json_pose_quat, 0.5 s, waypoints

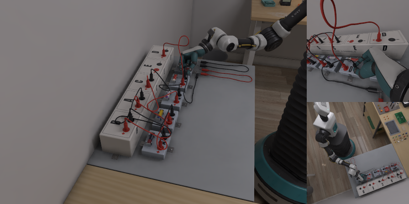R 628 -390 876, 60 47 -65, 62 -78 1, 0, tips 16 36 124, 16 57 125, 7 45 63, -10 43 56, -22 42 51. Base. Camera 1333 447 1576, -42 -66 -63, -84 55 -2
{"arm": {"position": [0.628, -0.390, 0.876], "rotation": [0.133, -0.856, -0.303, -0.396], "gripper": 0.000, "thumb": [0.016, 0.036, 0.124], "index": [0.016, 0.057, 0.125], "middle": [0.007, 0.045, 0.063], "ring": [-0.010, 0.043, 0.056], "little": [-0.022, 0.042, 0.051]}, "base": [0.000, 0.000, 0.000]}

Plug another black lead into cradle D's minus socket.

{"arm": {"position": [0.628, -0.386, 0.873], "rotation": [0.111, -0.872, -0.255, -0.403], "thumb": [0.017, 0.058, 0.115], "index": [0.020, 0.036, 0.116], "ring": [-0.011, 0.043, 0.056], "little": [-0.022, 0.042, 0.052]}}
